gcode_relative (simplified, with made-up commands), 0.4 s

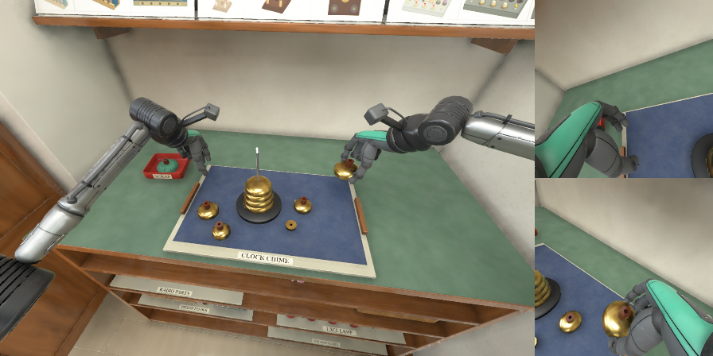R 556 -230 145, 0 28 -96, 100 -1 -1, 38, tips 15 10 124, 15 82 125, 6 45 63, -10 43 56, -22 42 51. L 636 148 108, -2 -20 -98, -99 -15 6, 48, tips 15 -14 125, 24 -77 126, 6 -77 125, -10 -40 66, -21 -39 59. Base. Camera 163 -4 483, 73 -4 -68, -5 -100 1

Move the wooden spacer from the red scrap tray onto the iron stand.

T1 G91 G1 X0.0 Y0.0 Z0.0 A0.0 B0.0 C0.0 S23.5
T2 G91 G1 X42.7 Y59.5 Z-14.3 A4.2 B0.8 C15.3 S45.0
T2 M100 (thumb) 0.1 -1.1 -0.7
T2 M100 (index) 0.0 0.5 0.0
T2 M100 (middle) 0.0 0.2 -0.1
T2 M100 (ring) -1.0 0.1 -0.1
T2 M100 (little) -0.2 -0.1 1.7
